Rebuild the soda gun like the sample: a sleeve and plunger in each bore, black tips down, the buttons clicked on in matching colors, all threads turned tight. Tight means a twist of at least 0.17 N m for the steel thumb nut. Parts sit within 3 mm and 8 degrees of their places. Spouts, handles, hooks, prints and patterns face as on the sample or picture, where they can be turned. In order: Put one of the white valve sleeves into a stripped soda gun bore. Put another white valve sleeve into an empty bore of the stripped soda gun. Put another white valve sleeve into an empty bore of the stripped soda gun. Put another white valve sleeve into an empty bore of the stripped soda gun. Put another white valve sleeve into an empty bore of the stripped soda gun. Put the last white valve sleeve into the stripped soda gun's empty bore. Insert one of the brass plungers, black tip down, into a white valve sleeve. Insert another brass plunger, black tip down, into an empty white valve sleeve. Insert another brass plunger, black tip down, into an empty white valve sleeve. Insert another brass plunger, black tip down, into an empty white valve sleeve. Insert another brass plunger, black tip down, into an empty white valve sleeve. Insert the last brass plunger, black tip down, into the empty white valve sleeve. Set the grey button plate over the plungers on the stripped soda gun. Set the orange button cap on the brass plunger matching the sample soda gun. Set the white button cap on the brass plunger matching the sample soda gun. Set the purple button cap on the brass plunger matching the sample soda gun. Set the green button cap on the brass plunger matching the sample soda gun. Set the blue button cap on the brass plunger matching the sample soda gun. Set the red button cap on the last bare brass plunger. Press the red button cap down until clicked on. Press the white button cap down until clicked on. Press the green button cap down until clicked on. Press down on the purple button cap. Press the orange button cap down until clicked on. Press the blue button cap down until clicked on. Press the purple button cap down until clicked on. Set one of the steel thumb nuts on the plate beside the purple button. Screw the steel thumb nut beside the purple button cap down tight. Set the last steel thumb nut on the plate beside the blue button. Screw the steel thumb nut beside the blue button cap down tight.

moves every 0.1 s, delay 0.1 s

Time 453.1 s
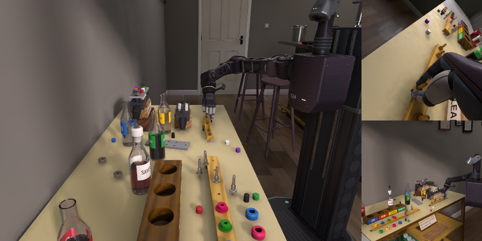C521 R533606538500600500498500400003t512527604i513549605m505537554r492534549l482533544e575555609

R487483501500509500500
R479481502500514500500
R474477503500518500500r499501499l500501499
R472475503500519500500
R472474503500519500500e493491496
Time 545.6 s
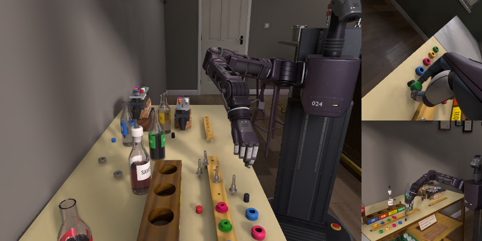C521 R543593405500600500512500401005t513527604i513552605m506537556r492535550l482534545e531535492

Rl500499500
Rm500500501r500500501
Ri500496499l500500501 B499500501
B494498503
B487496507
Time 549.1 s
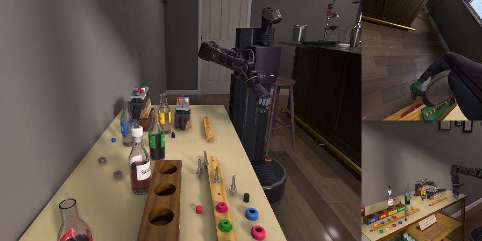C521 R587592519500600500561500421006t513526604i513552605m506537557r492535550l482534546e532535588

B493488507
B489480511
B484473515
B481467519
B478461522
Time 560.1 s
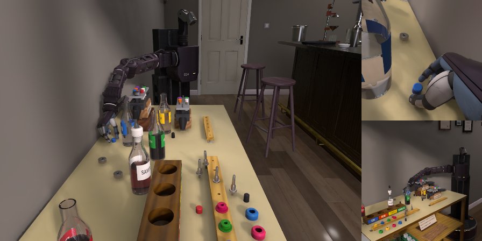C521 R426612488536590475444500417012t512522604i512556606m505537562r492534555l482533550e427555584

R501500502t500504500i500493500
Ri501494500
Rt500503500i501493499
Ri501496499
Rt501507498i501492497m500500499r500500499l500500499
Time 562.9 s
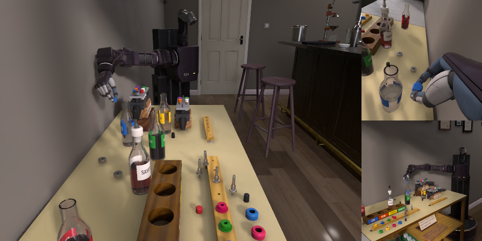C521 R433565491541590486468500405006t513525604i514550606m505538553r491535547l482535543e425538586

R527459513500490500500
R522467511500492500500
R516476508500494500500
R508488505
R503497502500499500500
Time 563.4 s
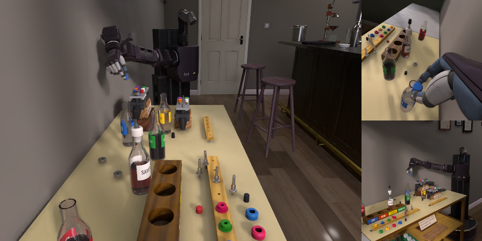C521 R444548496543590492482500402006t513525604i514550606m505538553r491535547l482535543e427533586

hold
hold
hold
Rt502510497r500501500
hold
hold
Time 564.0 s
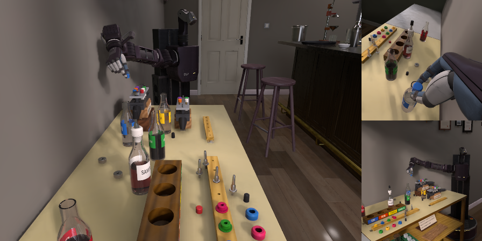C521 R444548496543590492482500402006t513525604i514550606m505538553r491536547l482535543e427533586

hold
B500502498
B503509492
R501499502 B507519483
B511529474
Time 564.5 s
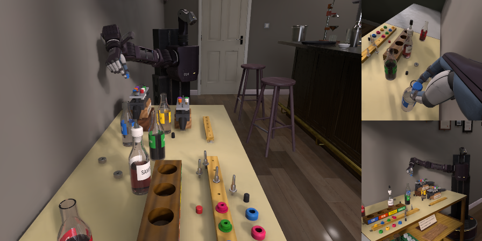C521 R442548498543590491481500402006t514525604i514550606m505538553r491536547l482535543e429533589

B514538466
B517546459
B520551454
B522557448
B523560445
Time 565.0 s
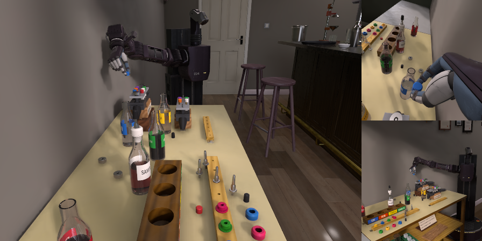C521 R441547513541590485466499406006t514525604i514550606m505538553r491536547l482535543e441533606

B525562443
B525561444
B524560445
B522558447
B521554451
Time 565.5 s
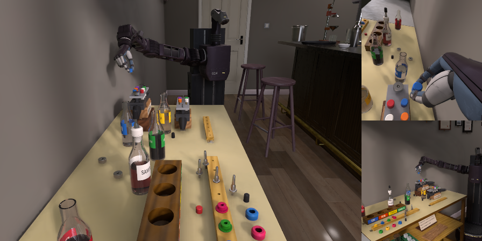C521 R441548534537590477447500415006t514525604i514550606m505538553r491536547l482535543e461533625

B518547458
B515540464
B511531472
B508521480
B504512489
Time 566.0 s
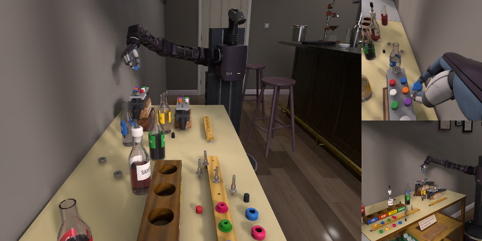C521 R444548548533590472436500423006t514525604i514550606m505538553r491536547l482535543e474533634

B502505496
B502502498
B504505495
B507509491
B510513488
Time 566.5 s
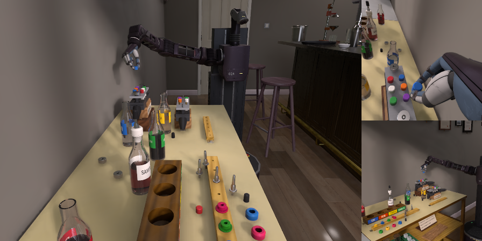C521 R443548549533590471434500425006t514525604i514550606m505538553r491536547l482535543e476533634

B512515486
B514518482
B517521479
B519524476
B521527474
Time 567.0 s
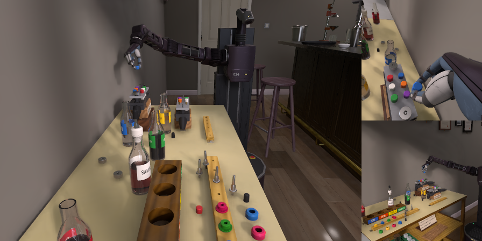C521 R445548552530590469429500429006t514525604i514550606m505538553r491536547l482535543e484533634

Rt500509498 B524530471
B526532468
B528534465
B530537464
B532540461
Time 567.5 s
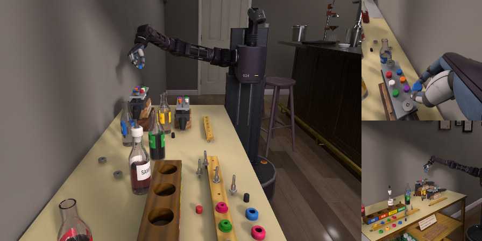C521 R448548556526590466421500438006t513525604i514549606m505538553r491536547l482535543e497533633

B534541459
B536543456
B538545455
B539547453
B541549451
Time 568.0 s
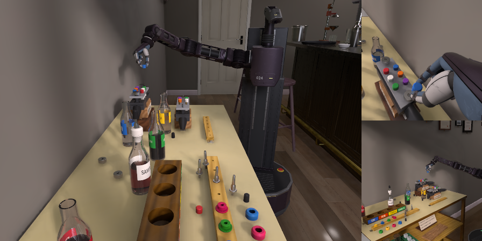C521 R452548561520590462412500452006t513525604i514549606m505538553r491536547l482535543e514533629

B543551449
B544552447
B544552447
B545553446
B547555445
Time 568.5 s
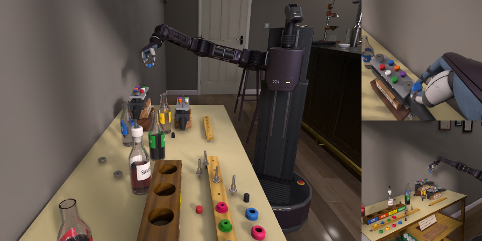C521 R459548566512590458404500470006t513525604i514549606m505538553r491536547l482535543e532533620

B547556444
B548556443
B548556443
B549558442
Rt501511497 B548557442
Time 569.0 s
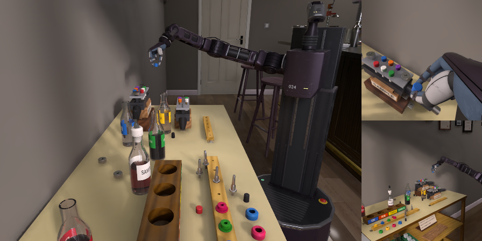C521 R467548570503590457400500492006t513525604i514549606m505538553r491536547l482535543e550533606

B549558441
B549557442
B548557443
B548557443
B548556443
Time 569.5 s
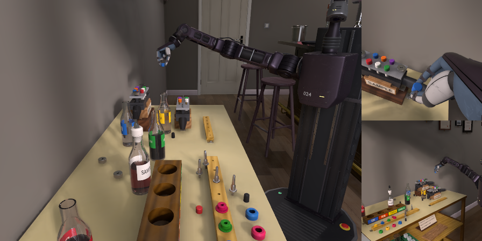C521 R475548571494590457401500514006t513525604i514550606m505538553r491536547l482535543e566533589

B547554444
B545554446
B545554446
B544552447
B544551448
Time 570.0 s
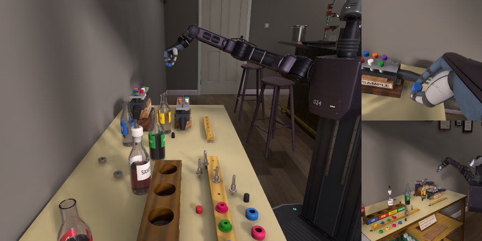C521 R484548572485590459406500534006t513525604i514550606m505538553r491536547l482535543e576533570

B541549451
B540548452
B538546454
B537544456
B535542458
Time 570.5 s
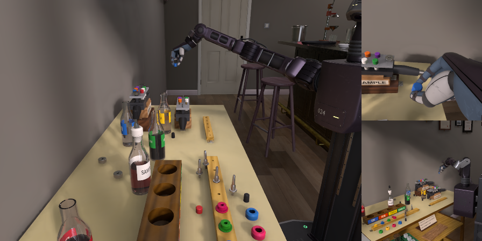C521 R491548570477590463414500551006t513525604i514550606m505538553r491536547l482535543e581533552

B532539461
B531538462
B529536464
B526533468
B524529471
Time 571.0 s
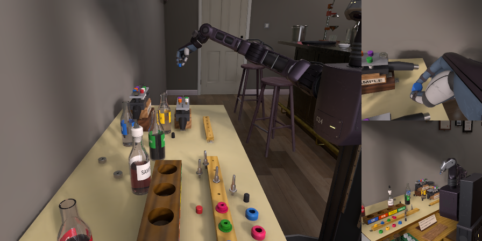C521 R497548568472590467422500563006t513525604i514550606m505538553r491536547l482535543e583533538

B522527473
B520525475
B517522479
B515519481
B513516484
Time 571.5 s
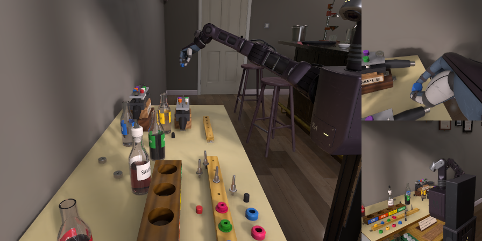C521 R500548566469590469429500570006t513525604i514550606m505538553r491536547l482535543e583533529

B510512488
B508510491
B505507493
hold
hold
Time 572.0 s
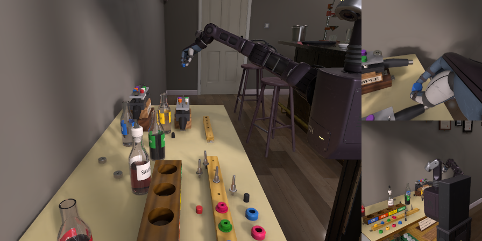C521 R501548565468590471431500573006t513525604i514550606m505538553r491536547l482535543e583533525

hold
hold
hold
R499504491500496500500
R498510483500491500500
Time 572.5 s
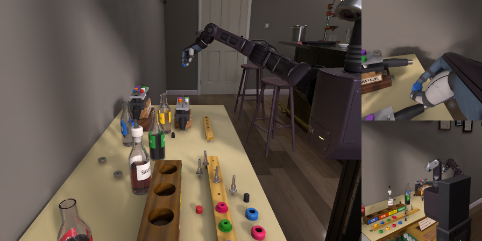C521 R501548565468590470431500572006t513525604i514550606m505538553r491536547l482535543e583534526

R496516475500487500500
R495519470500484500500
R494522466500482500500
R494521466500481500500
R494522466499481500500
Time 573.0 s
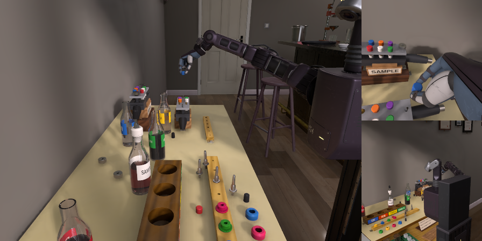C521 R499558551478590463414500551006t513525604i514550606m505538553r491536547l482535543e587540528

R494521467499482500500
R493523466500482500500
R493523467500481500500
R494525469500482500500
R495526473500483500500
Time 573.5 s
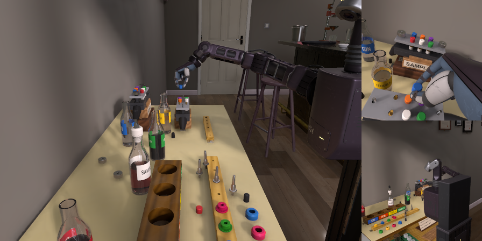C521 R495570533492590458402500519006t513525604i514550606m505538553r491536547l482535543e584544528

R497524482499487500500e492503497
R499519491499492500500
R500510496500496500500
hold
R501499499
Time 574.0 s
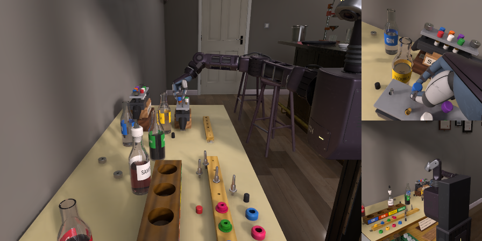C521 R494580527499590456400500502006t513525604i514550606m505538553r491536547l482535543e581545527

hold
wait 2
R500501500500500502500t502513496i501489496
R500503501500500503500
R500505500
R500505499i502488496
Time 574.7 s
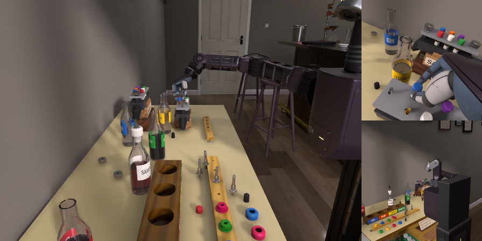C521 R494581528497590456400498502006t514526604i513550606m505538553r491536547l482535543e582546527

R500506498
R501507499
R501505499
hold
hold
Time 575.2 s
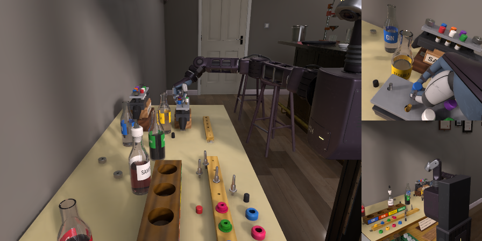C521 R494584527497590456400497502006t515526604i513550606m505538553r491536547l482535543e582547527

Rt500506498i501494498
R500498499t500499500i500499500
Rt500498500i500502500
Rt500496500i499504500
Rt500495500i500509499m500500502r500500501l500500501
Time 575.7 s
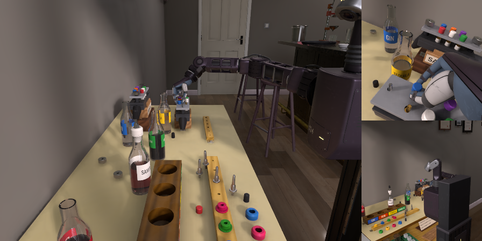C521 R494584527497590456400498502009t515523604i513551606m505538553r491536547l482535543e582547527

Rt499495500i500507499m500499505r500499504l500500503
Rt499500500i500504500m500499504r500499503l501498504
R501498499t499501500m500499506r500499505l501497504
R501492499t499502500i500499500m500500502r500500503
R501486497t499498500i500501500m500500502r500500503l500500503
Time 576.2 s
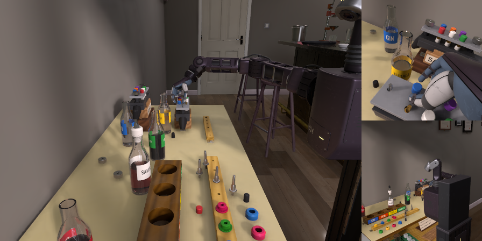C521 R494583527497590456400498502015t513520604i513559606m505537559r491534552l482533547e582546527

R501480491501499500500m500500502
R502480481502498501500l500500501
R504487463504496501500m500500502r500500501l500500501
R506496448505495501500
R506503442505495501500m500500501r500499501
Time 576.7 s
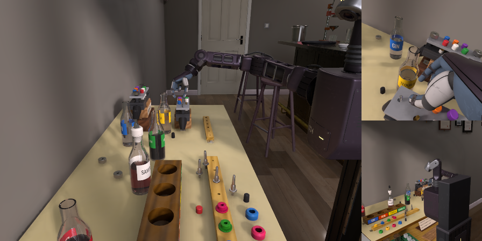C521 R495576516498592460400497497017t513518604i513560606m505536562r491535555l482533550e586545528

R506506441504494501500
R506508442504494500500e498497499
R506508442504494501500e492494497
R505508441504494501500e487493495
R505508442505495501500e482493493
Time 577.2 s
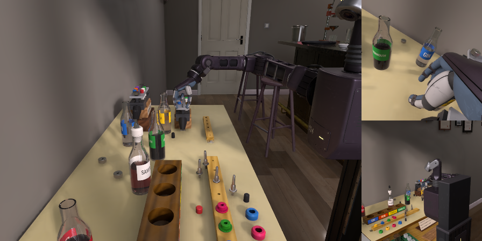C521 R498580486500595468401495487017t513518604i513560606m505536562r491534555l482533550e583543527

R505508442505495501500e478493491
R506508442504495500500e474492488
R506508441504494500500e470490484
R506508442504494501500e467490480
R506508442505495501500e465491477
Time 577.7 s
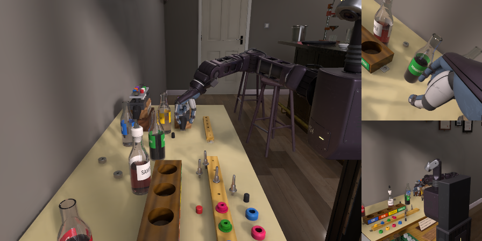C521 R501584456502597477403496477017t513518604i513560606m505536562r491534555l482533550e568538519

R506508442505495501500e463492472
R506508442504495501500e462493466
R506508443504495501500e463494462
R506508443505494501500e464496457
R506508442505494501500e466497452
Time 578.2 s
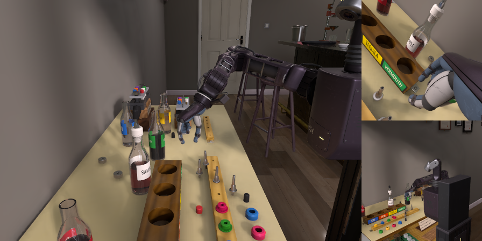C521 R504589425502599486406497467017t513518604i513560606m505536562r491534555l482533550e547534500

R506508442504495501500e469499448
R506508443504495501500e474499447
R506510444504495501500e478502444
R506514444505494501500e482505444
R506523450505494501500e486512448
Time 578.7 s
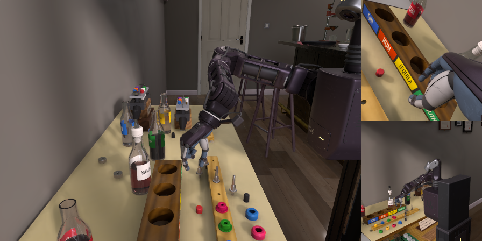C521 R507594395501600495409499458017t513518604i513560606m505536562r491534555l482533550e534534470

R505530461504495502500e490518457
R503530478502497502500e494520475
R501524492e497516490
R500512500500499500500
hold
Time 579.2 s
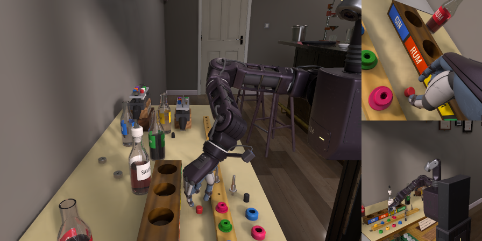C521 R508608382500600500412500452017t513518604i513560606m505536562r491534555l482533550e531542458

R501500500
hold
R501501500
R502506500
R502510500
R502509499
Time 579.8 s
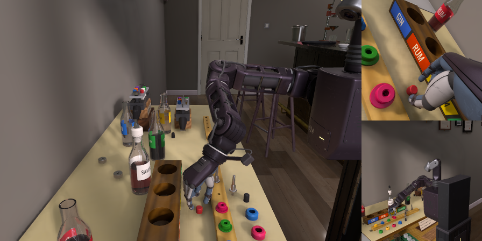C521 R508610382500600500413500451017t513518604i513560606m505536562r491534555l482533550e530544458

R501506499t500505500i500494500
R501503500
R501502500i500494500
Rt500504500i500494500
Ri501494500
